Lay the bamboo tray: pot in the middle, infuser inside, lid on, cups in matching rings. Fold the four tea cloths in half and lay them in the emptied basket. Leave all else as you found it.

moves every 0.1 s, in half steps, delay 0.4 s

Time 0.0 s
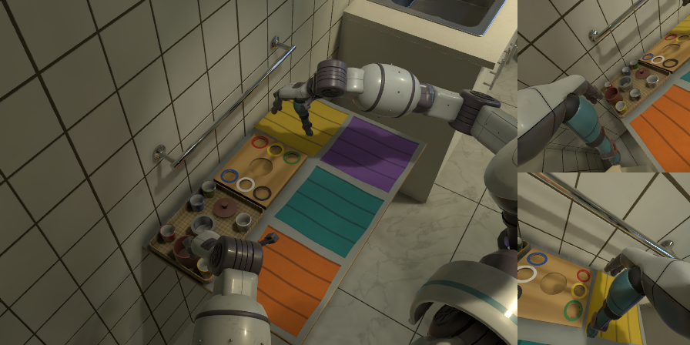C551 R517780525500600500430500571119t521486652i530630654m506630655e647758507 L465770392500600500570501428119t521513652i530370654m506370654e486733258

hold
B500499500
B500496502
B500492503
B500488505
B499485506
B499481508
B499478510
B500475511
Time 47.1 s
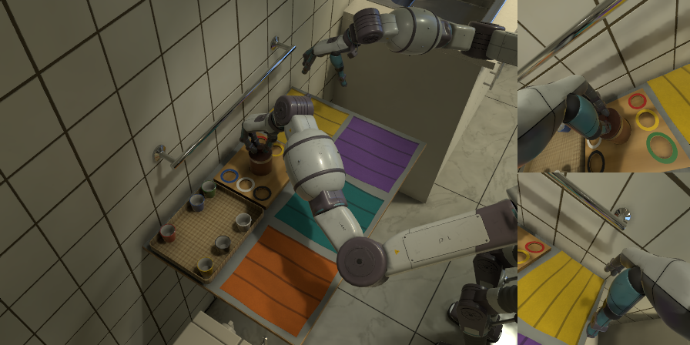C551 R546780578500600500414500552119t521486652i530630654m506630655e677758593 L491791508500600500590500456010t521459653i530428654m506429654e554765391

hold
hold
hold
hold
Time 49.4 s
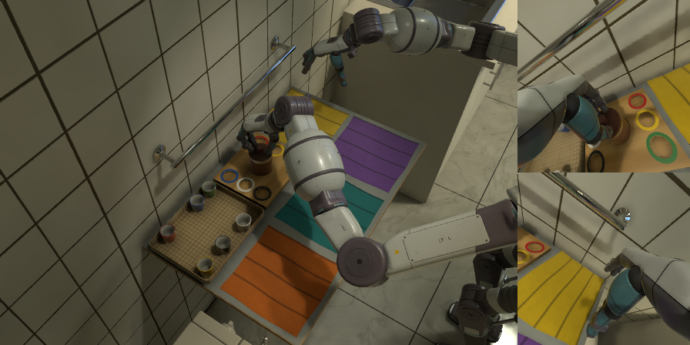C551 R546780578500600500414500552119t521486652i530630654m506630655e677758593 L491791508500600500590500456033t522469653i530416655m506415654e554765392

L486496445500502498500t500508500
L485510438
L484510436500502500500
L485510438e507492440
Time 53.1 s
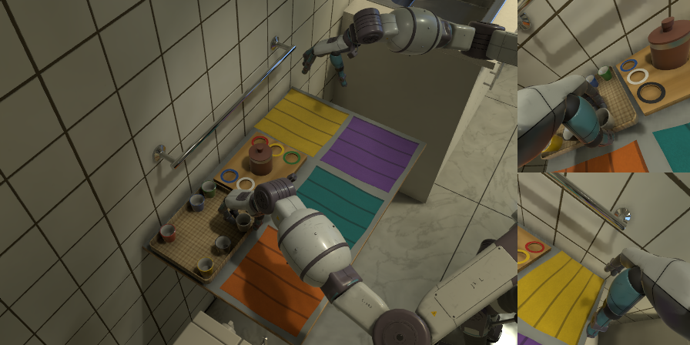C551 R546780578500600500414500552119t521486652i530630654m506630655e677758593 L479810453500600500588500452049t521479653i530410655m506409654e567763345

Li500505500m500504500
Li500501500m500504500
Lm500505500
Lt500496500i500502500m500499500
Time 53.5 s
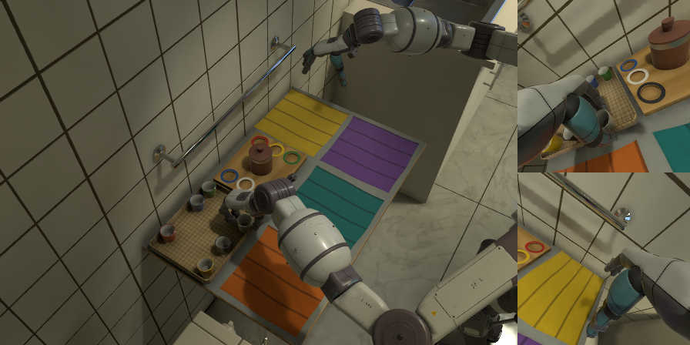C551 R546780578500600500414500552119t521486652i530630654m506630655e677758593 L479810453500600500588500452044t521479653i530416655m506415654e567763345

Lt500492499i500505499m500500499
Lt500489499i500507499m500502499
Lt501488499i500508498m500504499
Lt501489499
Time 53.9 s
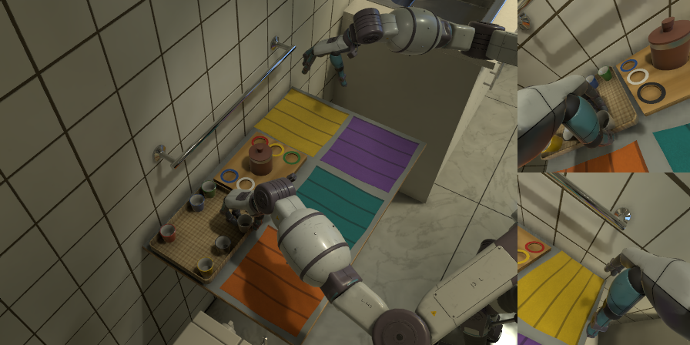C551 R546781578500600500414500552119t521486652i530630654m506630655e677758593 L479810453500600500588500452041t522480653i530418655m506419655e567763345

Lt501488498i499510497m500505498
Lm500505499
Li499509498
hold
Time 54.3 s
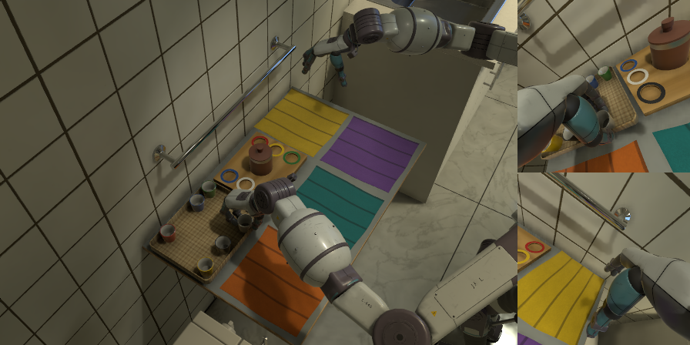C551 R547780578500600500414500552119t521486652i530630654m506630655e677758593 L479810453500600500588500452037t521476653i530419655m506418654e567763345

hold
L498492500
L498480500
L498462502
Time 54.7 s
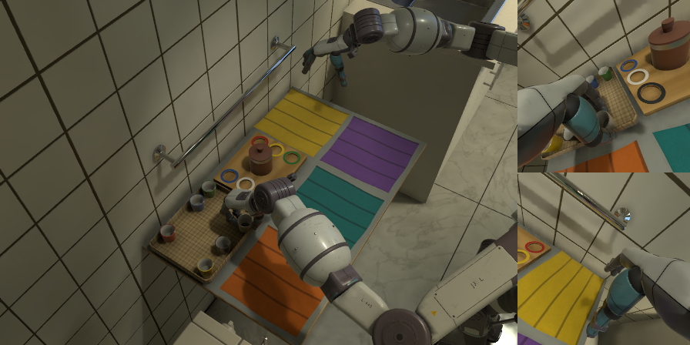C551 R547780578500600500414500552119t521486652i530630654m506630655e677758593 L479810453500600500588500452036t521476653i530420655m505419654e567763345

L497450507t501490499i500507498m501503499e488480502
L497450521t501492499i500506498e484482515
L499458535500502500500
L499474551500506500500m500502499
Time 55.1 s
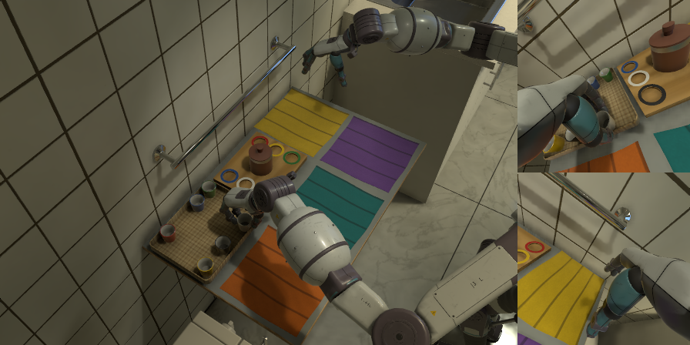C551 R546781578500600500414500552119t521486652i530630654m506630655e677758593 L479807453500600500588499452035t521476653i530420655m505420654e567762346

L500490557500506500500
L501500563500506500500
L501502561500506500500
L503502560500506500500
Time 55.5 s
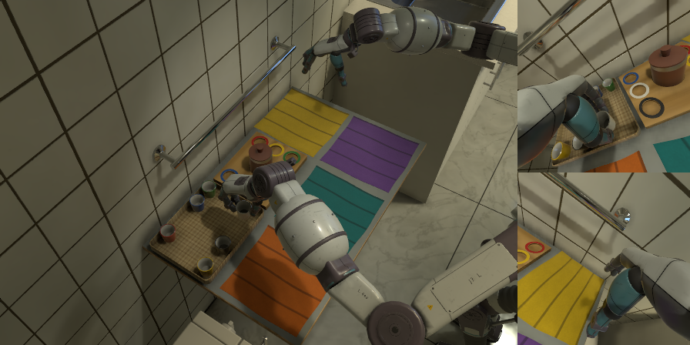C551 R547780578500600500414500552119t521486652i530630654m506630655e677758593 L478797458500600500587500451036t522476653i530420655m506420654e564759348

L501502561500506500500
L501502563500506502500
L503504560500506502500
L502506556500506500500
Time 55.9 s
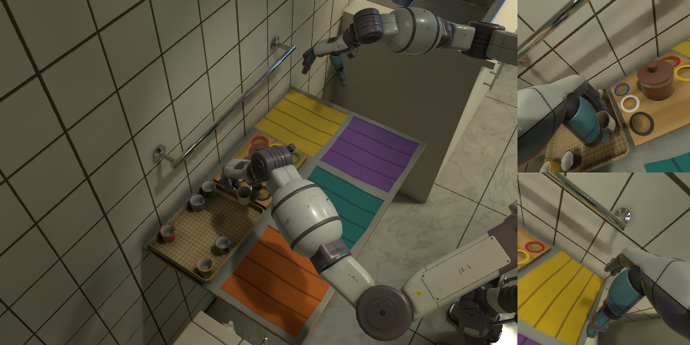C551 R546781578500600500414500552119t521486652i530630654m506630655e677758593 L478797471501600500585499447036t522476653i530420655m506420654e560762359

L501512548500506500500
L501518536e496504527
L501522522
L501520510
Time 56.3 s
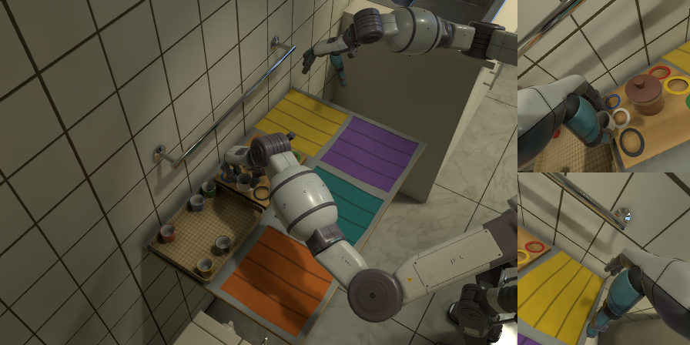C551 R546781578500600500414500552119t521486652i530630654m506630655e677758593 L479798484500600500582500443036t522476653i530420655m506420654e558764370

L500516502
hold
hold
hold
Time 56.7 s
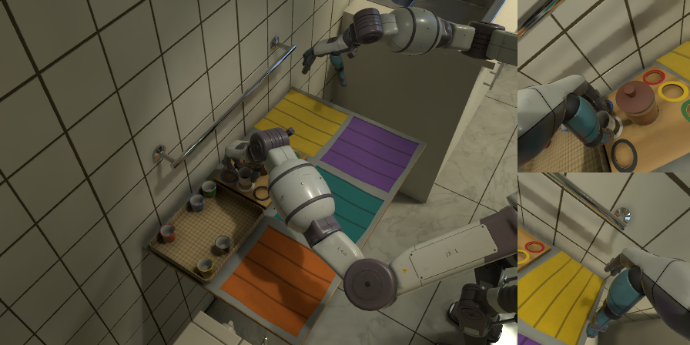C551 R546781578500600500414500552119t521486652i530630654m506630655e677758593 L479802491500600500581499441036t522476653i530420655m506420654e557765377

L500502500
L500504500
L500506502
L500506502
L500508500
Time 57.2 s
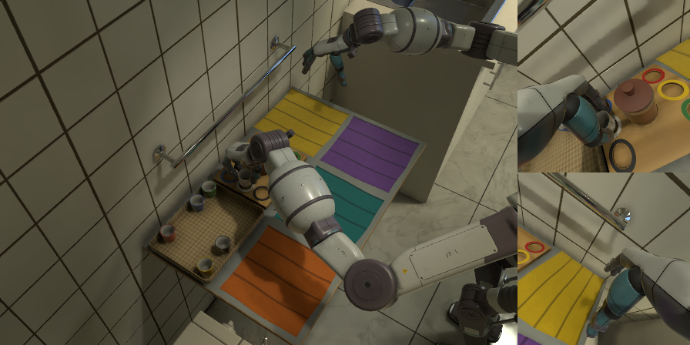C551 R546780578500600500414500552119t521486652i530630654m506630655e677758593 L479803491500600500581500441036t522476653i530420655m506420654e557766377

L500508500
L500508500
L500506500
L500506500
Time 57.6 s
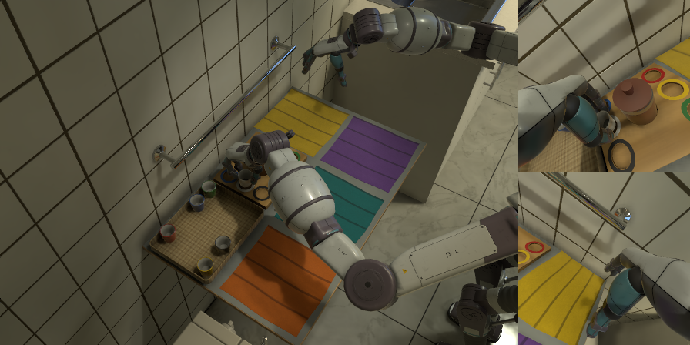C551 R546780578500600500414500552119t521486652i530630654m506630655e677758593 L479805491500600500581500441036t522476653i530420655m506420654e557767378

L500506500
L502508500
L502508500
L500508500
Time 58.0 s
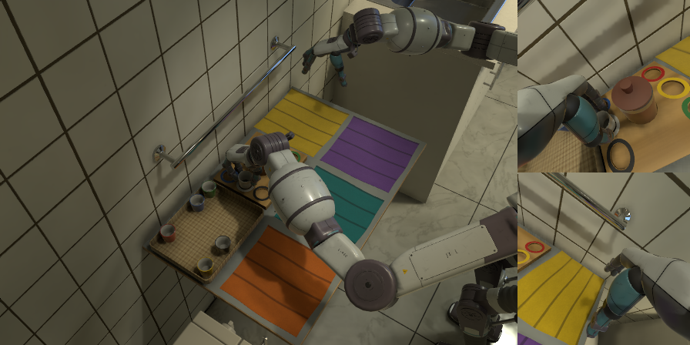C551 R546780578500600500414500552119t521486652i530630654m506630655e677758593 L478806491500600500581500441036t522476653i530420655m506420654e558767378

L500508500
L500508500t500490499i500507499
L500500500t500489498m500503499
hold
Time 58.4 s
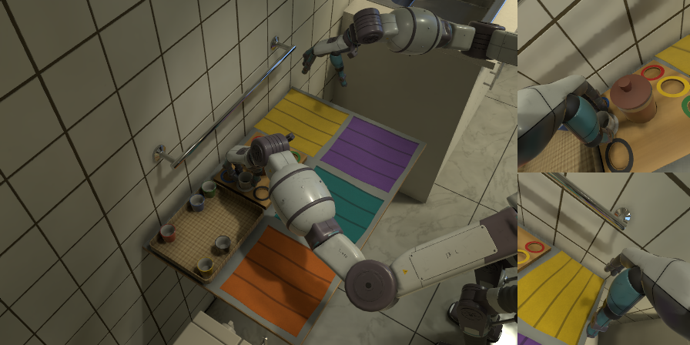C551 R547780578500600500414500552119t521486652i530630654m506630655e677758593 L479807491500600500581500441035t522476653i530420654m506420654e558768378

Li499507498
hold
hold
hold
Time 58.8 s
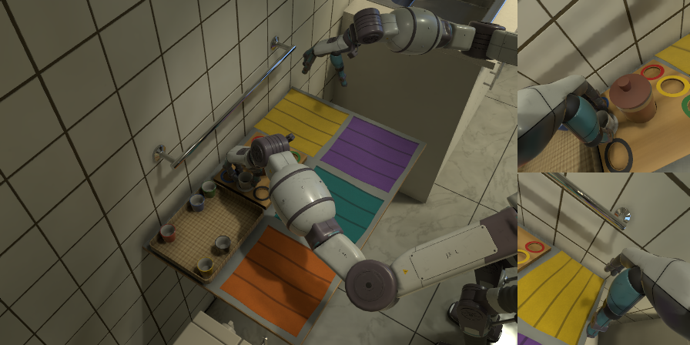C551 R547781578500600500414500552119t521486652i530630654m506630655e677758593 L479808492500600500581500441034t522475653i530421655m506420654e558768378

Lt500495499i500503499m500502499
Lt501500500i501500500m500501500
Lt500501500i500499500m500499500
hold
Lt500501500i499499500m500498500
Li500499500m500498500
Lt500505500i500494500m500495500
